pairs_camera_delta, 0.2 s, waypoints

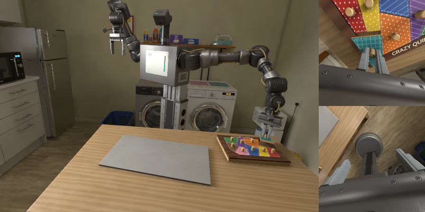R -273 -352 1215, -5 95 32, -75 -25 62, 110. L 600 167 1036, -4 94 33, -69 -26 67, 14. Base. Camera 543, 5 -95 -32

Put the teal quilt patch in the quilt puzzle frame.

R: position x=-1 y=+0 z=+0 | L: position x=-1 y=+8 z=+4 grip=-14 | base forward=+0 left=+0 turn_left=+0.0
